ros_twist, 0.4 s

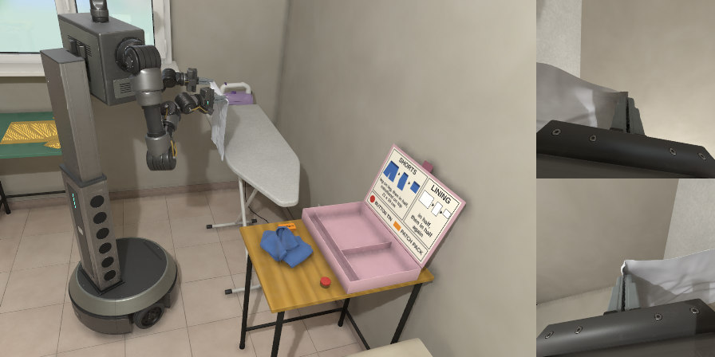R 492 -210 382, 100 -3 -9, -9 0 -100, 2. L 589 6 382, 85 -52 -8, 7 -4 100, 2. Base. Camera -648 -1543 1049, 64 56 -53, 70 -71 9

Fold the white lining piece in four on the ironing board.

right_twist: {linear: {x: 0.068, y: -0.033, z: -0.007}, angular: {x: 0.01, y: 0.03, z: -0.08}}
right_gripper: {position: 0.000}
left_twist: {linear: {x: 0.087, y: -0.046, z: -0.007}, angular: {x: 0.01, y: 0.00, z: 0.00}}
left_gripper: {position: 0.000}
cmd_vel: {linear: {x: 0.000, y: 0.000}, angular: {z: 0.000}}
